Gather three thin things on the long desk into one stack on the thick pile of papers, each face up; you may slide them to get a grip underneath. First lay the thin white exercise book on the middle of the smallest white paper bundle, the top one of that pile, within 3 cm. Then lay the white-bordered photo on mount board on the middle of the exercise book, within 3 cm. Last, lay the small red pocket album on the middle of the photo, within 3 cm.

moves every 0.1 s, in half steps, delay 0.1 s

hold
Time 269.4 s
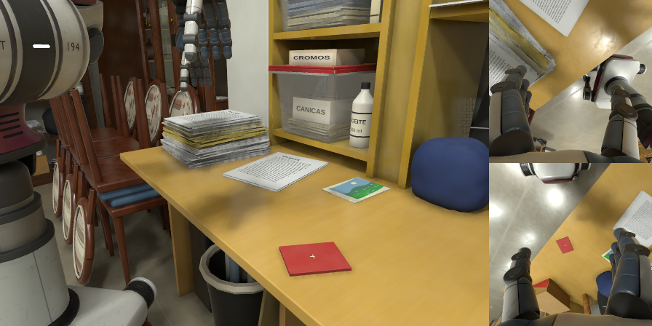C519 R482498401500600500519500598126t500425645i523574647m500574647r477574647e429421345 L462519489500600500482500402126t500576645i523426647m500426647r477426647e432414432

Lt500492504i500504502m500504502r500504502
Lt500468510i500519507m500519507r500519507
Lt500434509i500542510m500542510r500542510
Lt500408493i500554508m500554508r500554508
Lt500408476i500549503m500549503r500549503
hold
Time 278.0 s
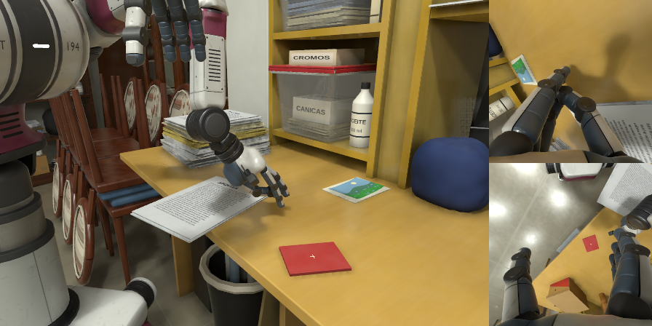C519 R474498359500600500519500598126t500425645i523574647m500574647r477574647e418420306 L513580424557580520420559494000t500476636i523491655m500468656r477491655e475457432

L526500423492536498500t500491493e505510503
L524502427493536496500t500492493e509512509
L525502429491534495500t500494494
L525502429491534495500t500494494m500513500
L524500431489534494500t500492492
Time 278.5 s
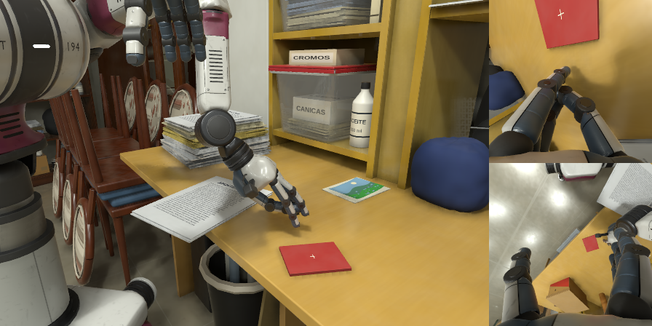C519 R474498359500600500518500598126t500425645i523574647m500574647r477574647e417420306 L520580402562579495423561517000t500476637i523491655m500468656r477491655e476459431

L523502433489534494500t500493494m500514499
L522502439490532492500m500514499
L518500451492526493500t500491493m500515498
L512500470495516497500t500493494m500513498
L505500487m500515498
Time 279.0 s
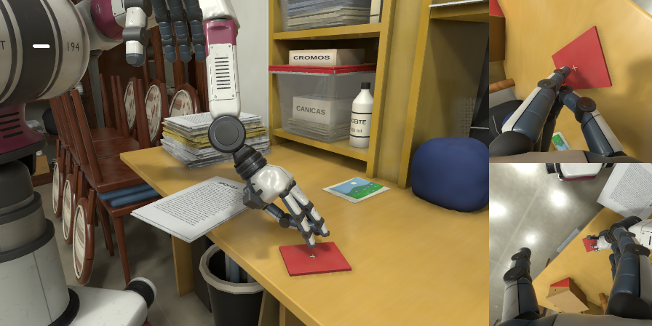C519 R474498359500600500518500598126t500425645i523574647m500574647r477574647e418420306 L526580385561574471434567533000t500477637i523491655m500468657r477491655e479465434

L502500496498502499500t500493493m500517498
L500500500t500492492m500513499
Lt500493494
Lt500492493
L500508500m500517498
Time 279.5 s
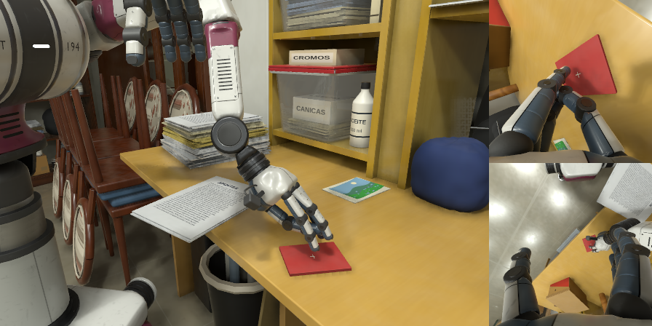C519 R474498359500600500519500598126t500425645i523574647m500574647r477574647e418420306 L527580383560573468435568534000t500476636i523491655m500468656r477491655e479466435

L500520500
L500528500t500493494m500513499
L500532500t500492493
L501530498
L500528500t500490491m500517498
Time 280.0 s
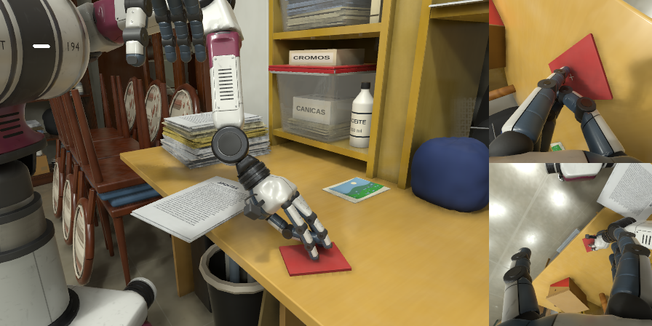C519 R474498359500600500518500598126t500425645i523574647m500574647r477574647e418420306 L527585383560573468435568534000t500476636i523491655m500468656r477491655e481471434

L487528502501496503500t500493494r500502500
L470526509502488505500t500492494m500517497r500502500
L447522517502478505500m500513499r500505499
L425516525503472504500t500493494i500508499r500514498e495504479
L410512531503468504500t500492493i500514498r500519497e493502476
